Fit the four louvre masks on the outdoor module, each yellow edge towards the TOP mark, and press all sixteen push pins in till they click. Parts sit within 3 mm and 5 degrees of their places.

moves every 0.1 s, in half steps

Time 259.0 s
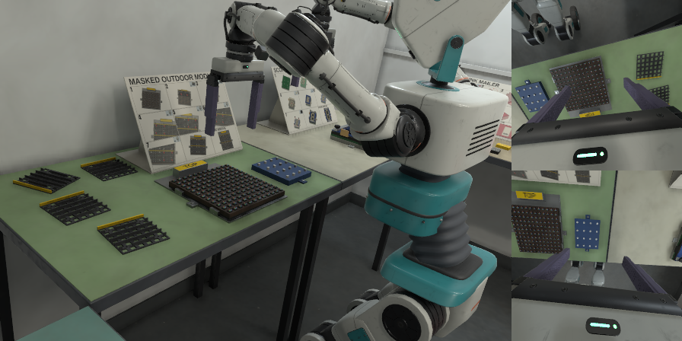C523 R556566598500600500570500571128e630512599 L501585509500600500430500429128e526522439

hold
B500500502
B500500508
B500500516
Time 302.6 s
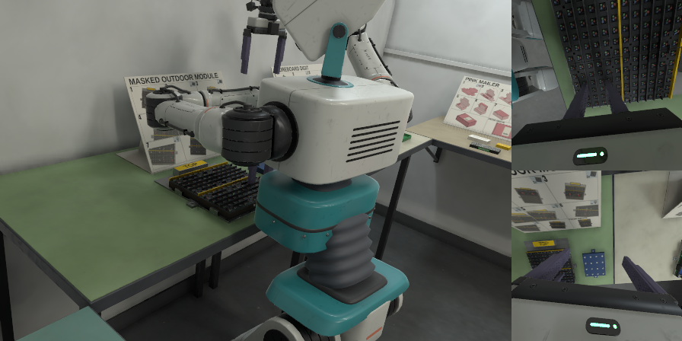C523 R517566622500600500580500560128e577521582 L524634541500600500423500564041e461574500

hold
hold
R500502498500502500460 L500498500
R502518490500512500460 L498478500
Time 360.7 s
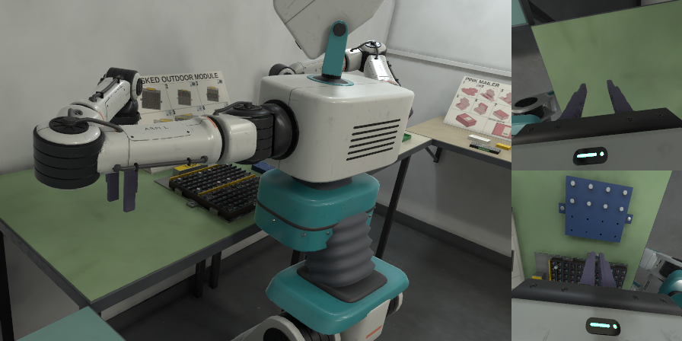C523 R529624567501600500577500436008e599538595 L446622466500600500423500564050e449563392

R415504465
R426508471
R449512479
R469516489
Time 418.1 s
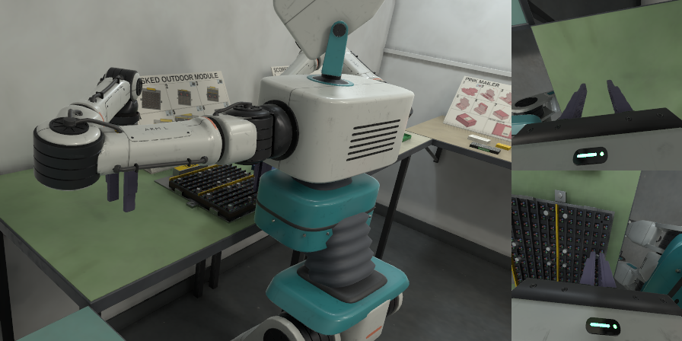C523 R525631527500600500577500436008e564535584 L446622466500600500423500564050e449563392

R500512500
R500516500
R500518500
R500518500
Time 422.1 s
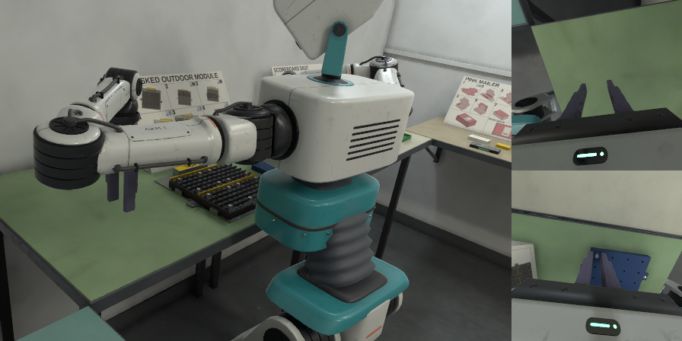C523 R541635609501600500577500436018e613549596 L446622466500600500423500564050e449563391

R500506500
hold
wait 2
R498500500500500500482
hold
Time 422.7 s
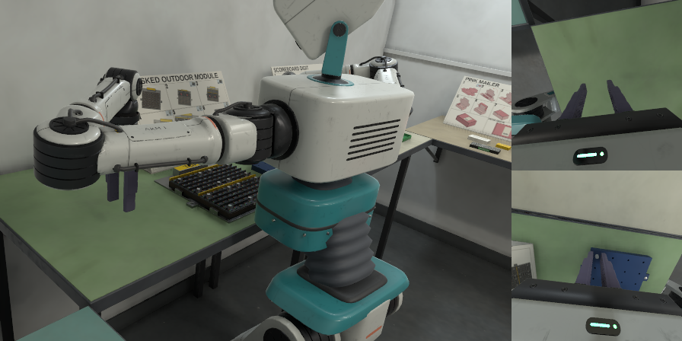C523 R541635609500600500577500436018e612549596 L446622466500600500423500564050e449563392

hold
hold
hold
hold
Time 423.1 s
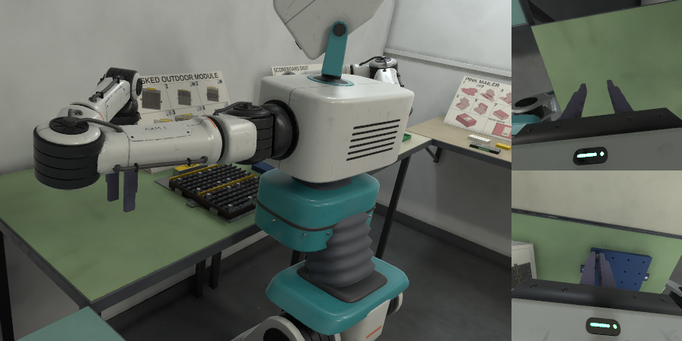C523 R541635609500600500577500436008e612549596 L446622466500600500423500564050e449563392

R500488498
R500466498
R499452482
R497450447
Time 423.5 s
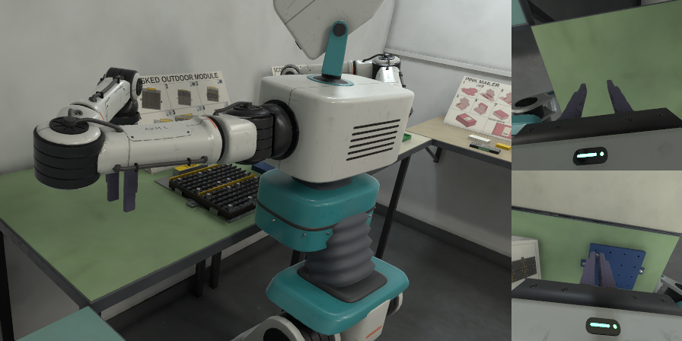C523 R541628606500600500577500436008e614547596 L446622466500600500423500564050e449563392

R496464418
R496482406e499480496
R495496400e492478497
R495500398
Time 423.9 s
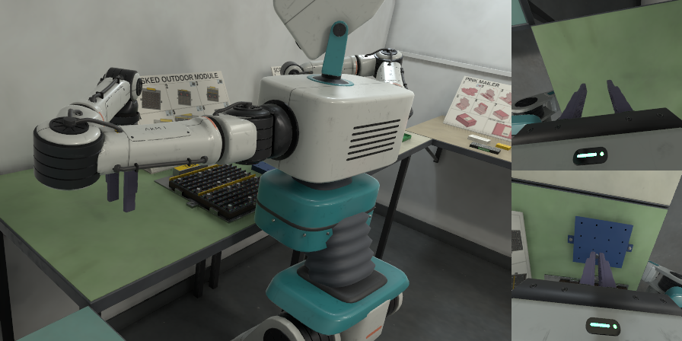C523 R540624585500600501577500436008e613542594 L446622466500600500423500564050e449563392

R493500397
R493500399
R495500398
R495500398498500502500
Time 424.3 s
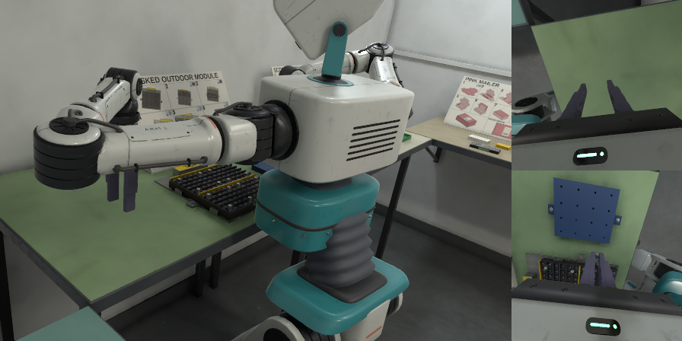C523 R539624559500600501577501436008e602538594 L446622466500600500423500564050e449563392

R494502402e441474492
R493506408
R494510426
R496514451
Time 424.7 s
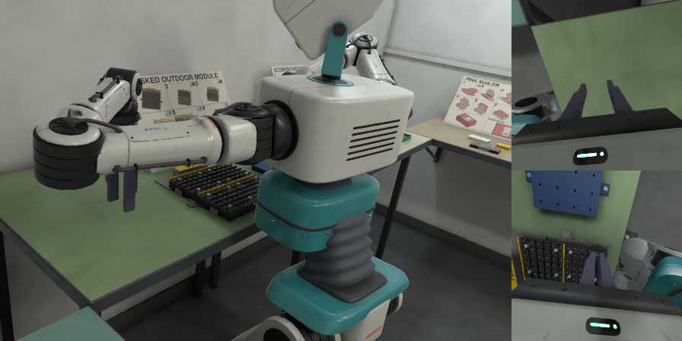C523 R538626544500600501577500436008e591534592 L446622466500600500423500564050e449563392

R498516475
R499514492
R500508498
R500504500
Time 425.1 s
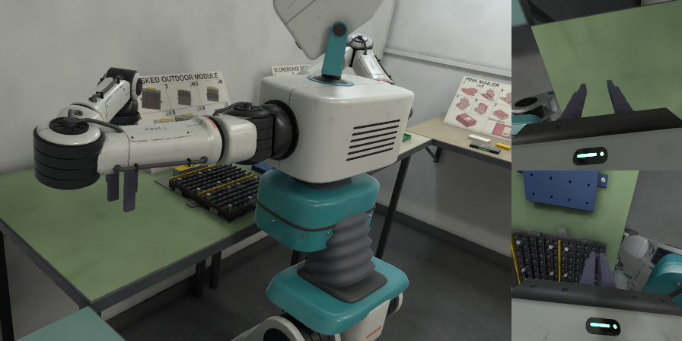C523 R538628542500600500577500436008e587535592 L446622466500600500423500564050e449563392

hold
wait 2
R500502500
R500506500
R500510500
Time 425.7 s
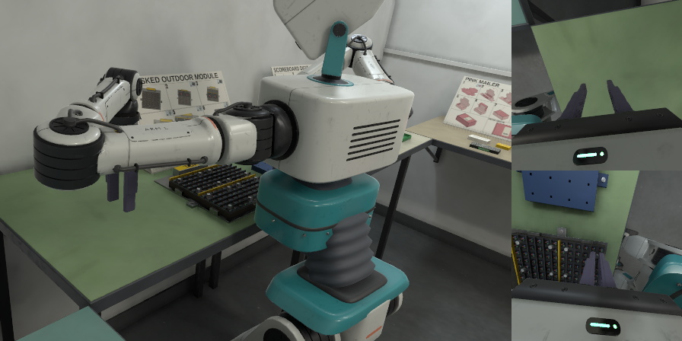C523 R538629542500600500577500436008e587535592 L446622466500600500423500564050e449563392

R500510500
R500510500
R500510500
hold
